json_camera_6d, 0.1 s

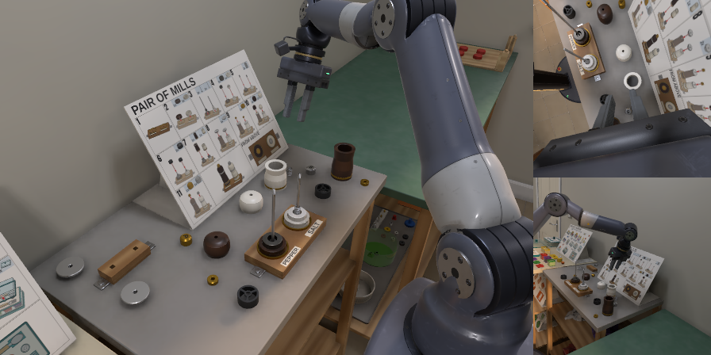R 64 -147 987, -22 94 28, -82 -33 47, 29. Base. Camera 648, 1 -82 -58
{"arm": {"position": [0.064, -0.147, 0.987], "rotation": [-0.535, 0.124, -0.836, -0.816, -0.331, 0.473], "gripper": 0.029}, "base": [0.000, 0.000, 0.000]}

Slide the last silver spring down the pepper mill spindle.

{"arm": {"position": [0.063, -0.146, 1.023], "rotation": [-0.748, -0.070, -0.660, -0.555, -0.478, 0.680], "gripper": 0.029}, "base": [0.000, 0.000, 0.000]}
